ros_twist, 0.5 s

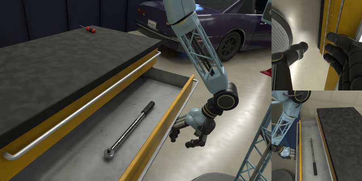R 398 54 836, 35 -15 -93, 86 -34 38, 42, tips 0 -34 176, 30 31 178, 0 31 178, -30 31 178. Camera 590 754 1441, 4 -87 -49, -99 -9 8

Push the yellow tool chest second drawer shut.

twist: {linear: {x: 0.195, y: -0.078, z: 0.001}, angular: {x: 0.00, y: 0.00, z: 0.00}}
gripper: {position: 0.042}
thumb: {thumb_x: 0.000, thumb_y: 0.000, thumb_z: 0.000}
index: {index_x: 0.000, index_y: 0.000, index_z: 0.000}
middle: {middle_x: 0.000, middle_y: 0.000, middle_z: 0.000}
ring: {ring_x: 0.000, ring_y: 0.000, ring_z: 0.000}
